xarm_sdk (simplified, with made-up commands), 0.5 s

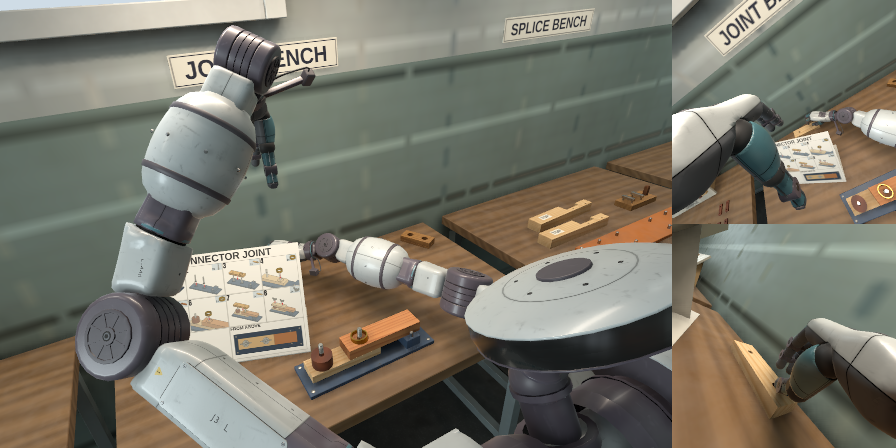R 1092 118 908, 43 44 -79, 55 56 62, 15, tips 22 42 153, 33 78 155, 9 78 154. L 719 183 1407, 0 0 -100, -100 0 0, 119, tips 21 14 152, 30 -130 154, 6 -130 154. Base. Camera -76 387 1702, 80 -37 -48, -45 -89 -7
right.set_servo_cartesian([1091.8, 117.5, 908.4, 142.0, -0.4, 135.8])
right.set_gripper_position(111)
right.move_thumb(22.1, 42.0, 152.6)
right.move_index(33.2, 77.6, 154.6)
right.move_middle(8.9, 78.2, 154.1)
left.set_servo_cartesian([719.1, 182.7, 1406.7, 179.8, -0.2, -90.0])
left.set_gripper_position(850)
left.move_thumb(21.5, 13.6, 151.9)
left.move_index(29.9, -129.6, 153.6)
left.move_middle(5.8, -130.1, 154.5)
base.move(0.0, 0.0, 0.0)

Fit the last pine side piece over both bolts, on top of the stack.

right.set_servo_cartesian([1071.3, 46.3, 902.2, 145.8, -0.2, 136.0])
right.set_gripper_position(192)
right.move_thumb(20.2, 30.2, 154.0)
right.move_index(33.2, 77.8, 154.6)
left.set_servo_cartesian([719.6, 182.5, 1406.6, 179.8, -0.1, -90.0])
base.move(0.1, -0.2, 0.0)
